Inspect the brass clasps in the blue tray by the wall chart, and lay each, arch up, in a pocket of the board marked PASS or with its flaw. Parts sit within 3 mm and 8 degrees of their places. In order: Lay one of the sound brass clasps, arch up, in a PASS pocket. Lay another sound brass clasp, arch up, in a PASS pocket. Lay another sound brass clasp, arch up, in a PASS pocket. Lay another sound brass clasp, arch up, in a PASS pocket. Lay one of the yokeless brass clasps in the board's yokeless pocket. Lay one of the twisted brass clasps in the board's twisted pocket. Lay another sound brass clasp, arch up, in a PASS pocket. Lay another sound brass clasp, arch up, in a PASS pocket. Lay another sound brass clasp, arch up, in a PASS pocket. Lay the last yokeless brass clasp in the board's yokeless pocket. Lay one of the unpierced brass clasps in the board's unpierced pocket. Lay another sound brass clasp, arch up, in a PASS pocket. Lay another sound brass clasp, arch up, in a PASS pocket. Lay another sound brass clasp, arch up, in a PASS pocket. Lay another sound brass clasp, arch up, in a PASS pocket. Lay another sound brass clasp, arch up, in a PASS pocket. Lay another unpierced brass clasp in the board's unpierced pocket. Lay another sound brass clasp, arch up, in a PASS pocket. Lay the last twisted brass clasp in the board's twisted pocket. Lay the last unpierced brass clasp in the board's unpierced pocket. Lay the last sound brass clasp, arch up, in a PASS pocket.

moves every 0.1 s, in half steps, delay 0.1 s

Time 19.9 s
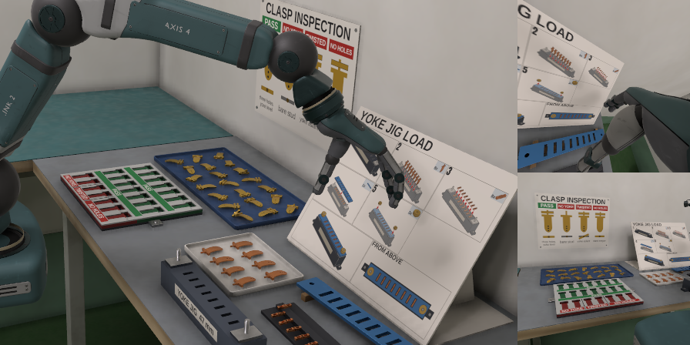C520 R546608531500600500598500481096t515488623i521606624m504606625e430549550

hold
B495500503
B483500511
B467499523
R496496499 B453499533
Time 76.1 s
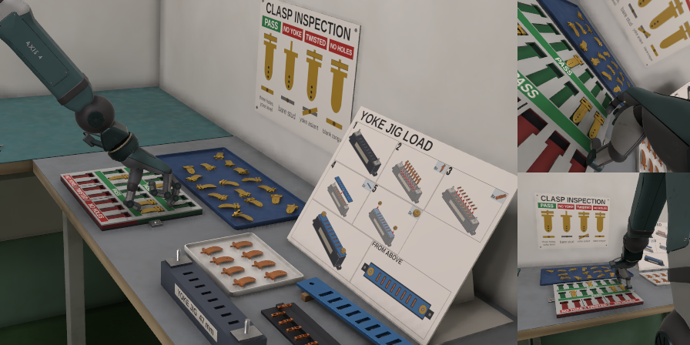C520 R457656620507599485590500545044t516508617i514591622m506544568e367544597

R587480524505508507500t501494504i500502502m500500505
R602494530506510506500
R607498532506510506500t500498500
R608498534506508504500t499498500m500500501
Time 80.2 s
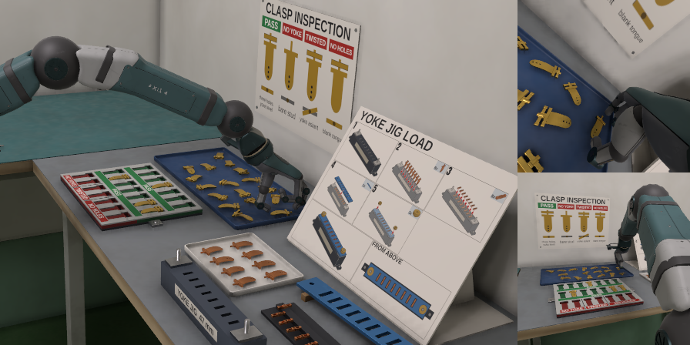C520 R522661630503600492595500530029t515516610i515578612m506543571e412581605

Rt500499501i500500499m500500501
Rt500501500i500498499m500500499
Rt500500499i500500499m500500501
Rt500502498i500498499m500500499
Rt500502498i500498499m500500497
R500502500t500499500i500501500m500500501
R501510502t500501500i500499499m500500501
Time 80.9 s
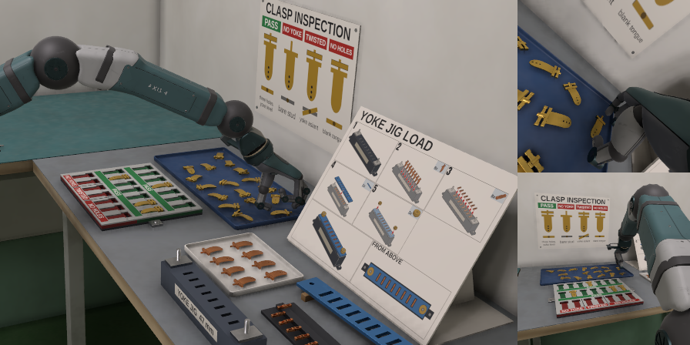C520 R522661630503600492595500530027t515518608i516576609m506544571e412581605

R501518504m500500498
R501516502
R500510500t501498499i500502499m500500503
hold
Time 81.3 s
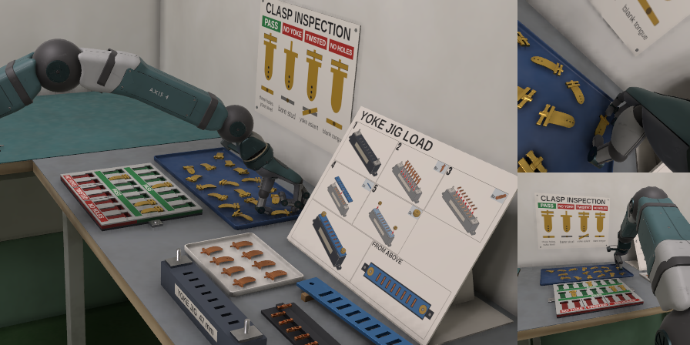C520 R523664631502600492595500530026t515518608i516576608m506543570e413583605

Ri500503499
Rt501503499i501495500
Ri500495500
Rt500506499
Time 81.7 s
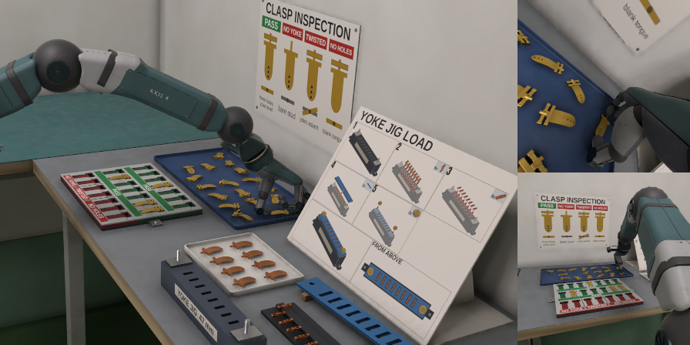C520 R523664630503600493595500530026t516518607i517575607m506543575e413583605

Rt500501500i500499500
Rt500503499i501497499m500500498
Rt500504499m500500497
Ri501496499m500500497
Ri500496499m500500497
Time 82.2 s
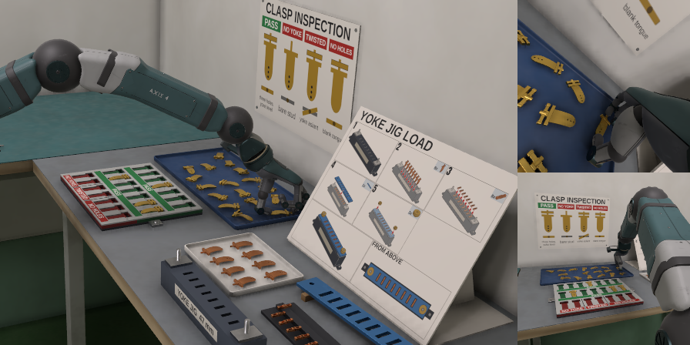C520 R523664630503600493595500530026t517518607i517575607m506544572e413583605

Rm500500497
Rm500500497
hold
R500498500m500500497
R500490500
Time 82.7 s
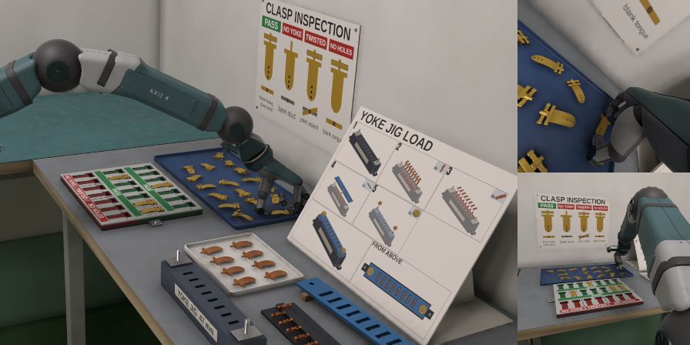C520 R522664630503600493595500530026t516518607i516575607m506544568e413583605

R496478501503502501500
R477470506m500501498
R451470511504502501500
R421478517504502501500
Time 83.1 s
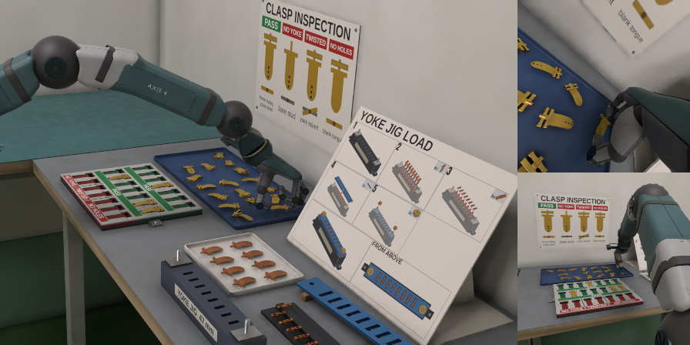C520 R518659632502600494596500529026t516518607i516575607m506545565e409576605

R402488522505500502500
R390496526503498503500
R389500527505496502500
R387500527
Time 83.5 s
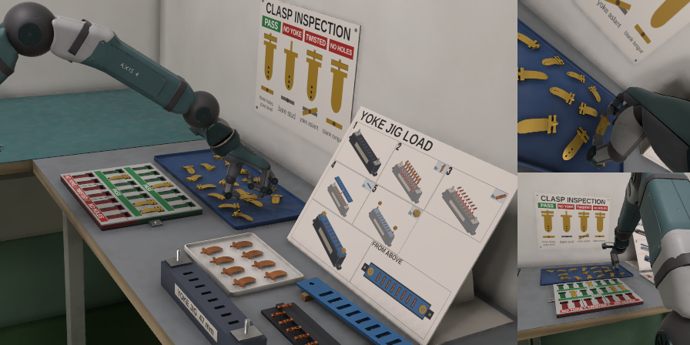C520 R499657636502600497596499529026t516518607i516575607m506545565e395561605

R387500527505496502500
R385500530503496503500
R385500530503494503500
R385500530503494503500
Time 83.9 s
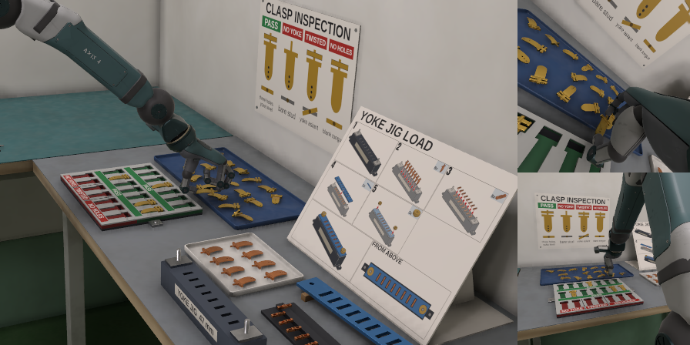C520 R476657641501600501595499532026t516518607i516575607m506545565e381551605

R385500530503492503500
R385500530503492503500
R387500529503490503500
R385500530504490505500
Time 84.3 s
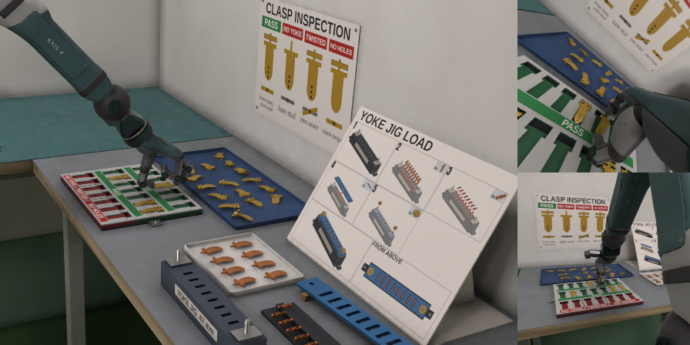C520 R452657646500600503593499538026t516518607i516575607m506545565e367545603

R386500532504488505500
R388500531503486503500
R392500530505486502500
R406500527504488505500
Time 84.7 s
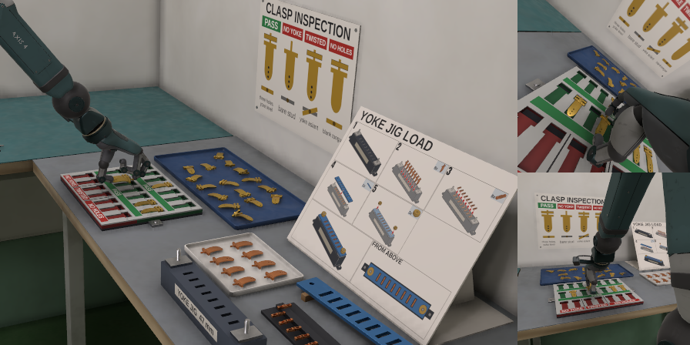C520 R429657651498600506589499546026t516518607i516575607m506545565e354541599

R423502523504490505500
R449508518
R470512513503498503500
R486508509
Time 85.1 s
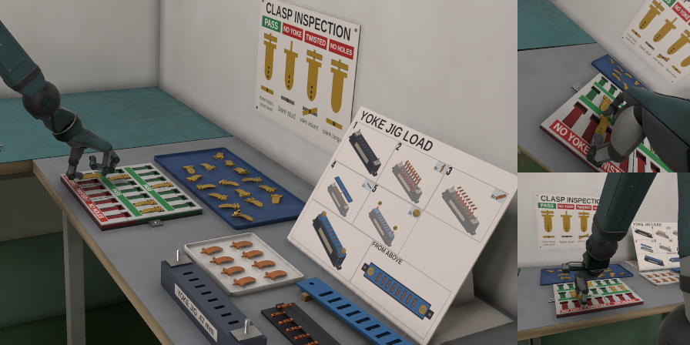C520 R416658655496600508586500551026t516518607i516575607m506545565e349540597

hold
R499500503
hold
R500500500
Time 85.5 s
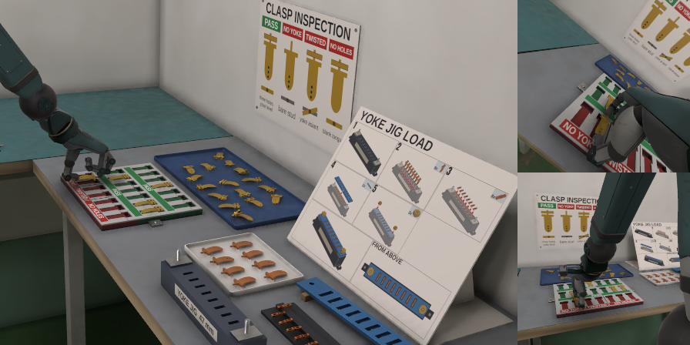C520 R415659656495599509586500551026t516518607i516575607m506545565e349540598

hold
hold
hold
R498504501497494497500
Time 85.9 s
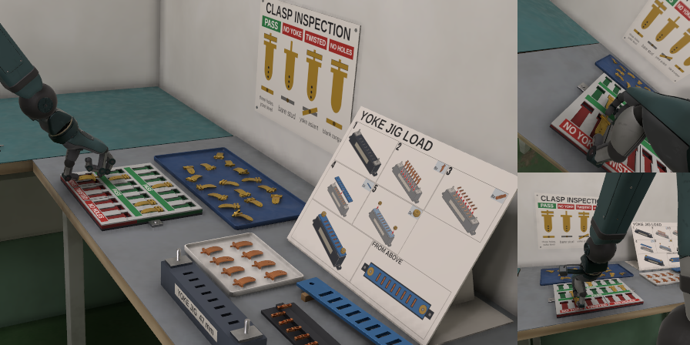C520 R414659656495599509586500551026t516518607i516575607m506545565e349540598

R498508501494488496500
R498508501494490496500
R500506500497496499500t500503499i501497499
R500504500t500501500i500499500
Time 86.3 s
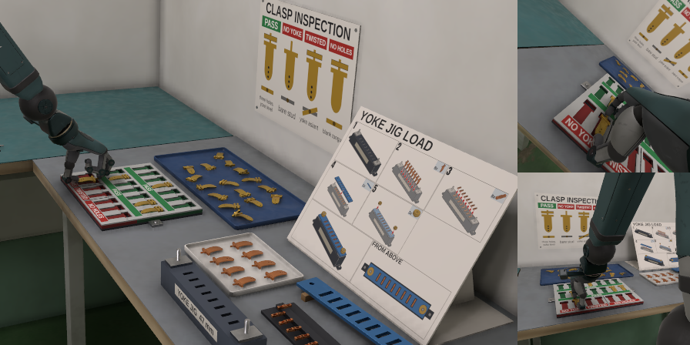C520 R414661655497600506583500556026t516518607i516575607m506545565e350540599

Rt499499500i500501500
Rt499497501i500503500
Rm500500501
Rt500498500i499502500m500499505
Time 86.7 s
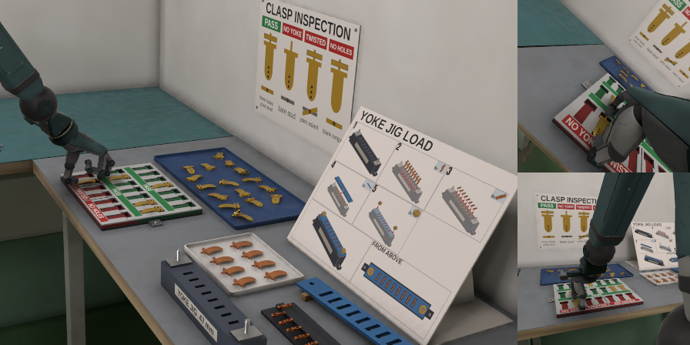C520 R414661656497600506583500555030t516516607i516577608m506545565e351540599

Rm500500506
Rm500500506
Rm500500505
hold
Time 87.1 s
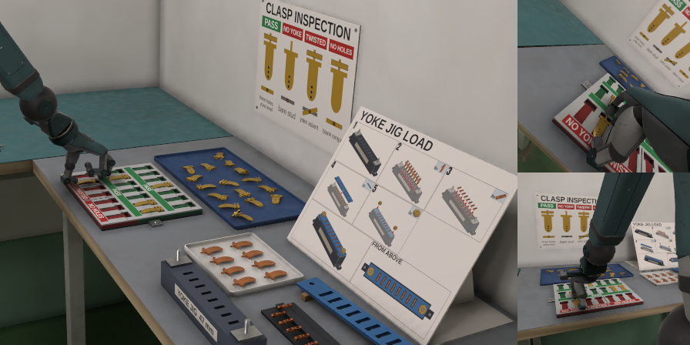C520 R414661656497600506583500555030t516515607i516578608m506544572e351540599

hold
R500494500498498501500
R500486500497498503500t499497504i499505507
R500474500491496505500t500492512i499515517
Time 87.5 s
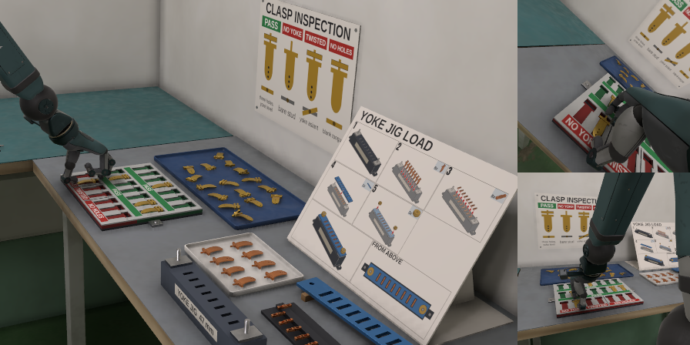C520 R414660655496600504583501556032t516515608i515579610m506544574e350540598

R499464496488496508500t498485516i500516516
R493460481487496511500
R489464468487498511500t501491505i501503502
R487476462487500511500t502498501
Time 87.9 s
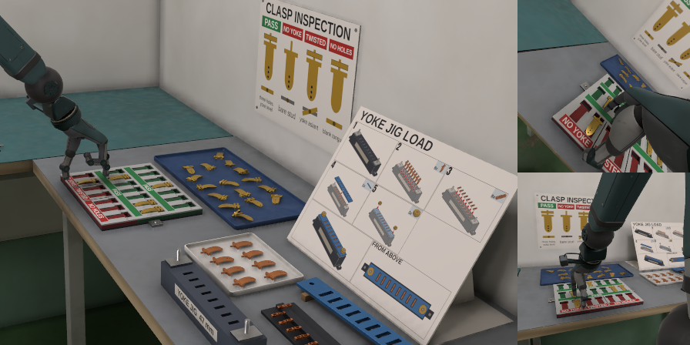C520 R413652652489599495581512557055t514500624i515596626m506544574e344539593

R487490464489500510500t502498501
R493500473490498508500t500499500
R496504482492498507500t499499500
R500504494
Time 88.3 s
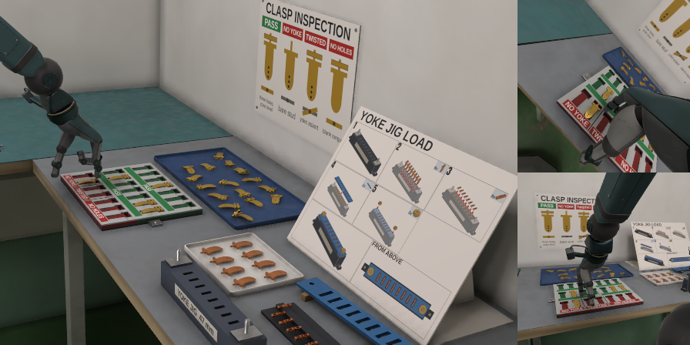C520 R410651646483598488580520557057t516498625i515596626m506544574e342539592

R501504497
R499506498
R500510500
R500512500
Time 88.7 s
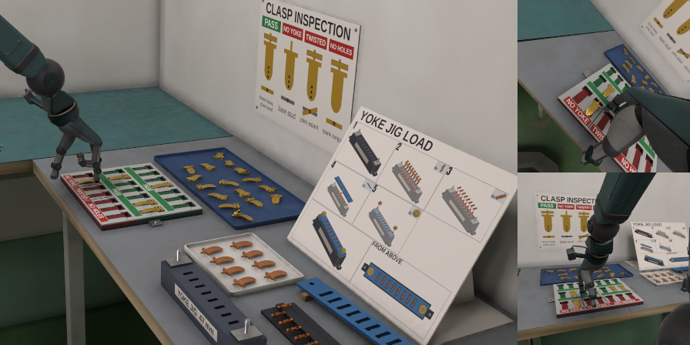C520 R410652645483598488580521557057t515498625i515596626m506544574e343539593

R500510500
R499504503500498500500
R498500505
R498500505
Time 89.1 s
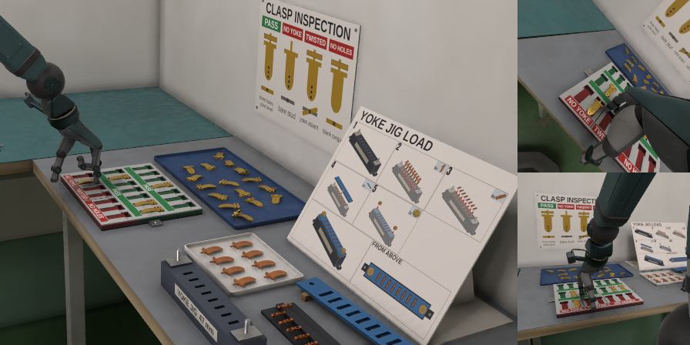C520 R410654646483598487579521557057t515498625i515596626m506544574e344539593

R498500505500498500500
R499492503
R500484500
R503482497502502499500
